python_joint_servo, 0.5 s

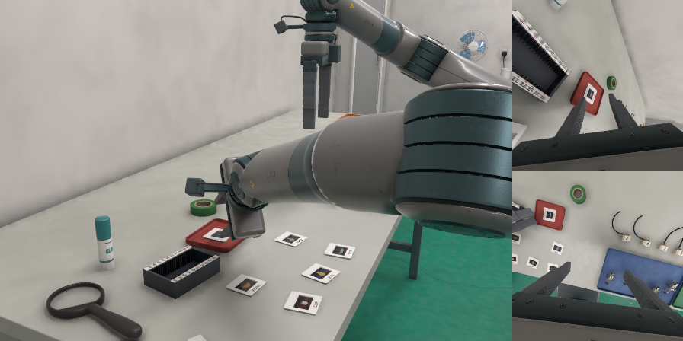R joints 114 24 -82 72 -73 113 -126, 650 -155 1016, 0 0 -100, 0 -100 0, 128. L joints -61 141 53 98 122 -15 76, 762 108 864, 52 -65 -56, 35 -44 83, 54. Torso joints 451. Camera 426 851 1207, 33 -90 -29, -94 -34 0
right.servo_j([1.995, 0.416, -1.431, 1.261, -1.276, 1.973, -2.207])
right.gripper.move(0.128)
left.servo_j([-1.073, 2.455, 0.923, 1.705, 2.129, -0.257, 1.332])
left.gripper.move(0.054)
torso.move(0.451)

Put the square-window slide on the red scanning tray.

right.servo_j([1.994, 0.415, -1.432, 1.259, -1.277, 1.973, -2.208])
left.servo_j([-0.947, 2.357, 0.987, 1.738, 2.190, -0.434, 1.313])
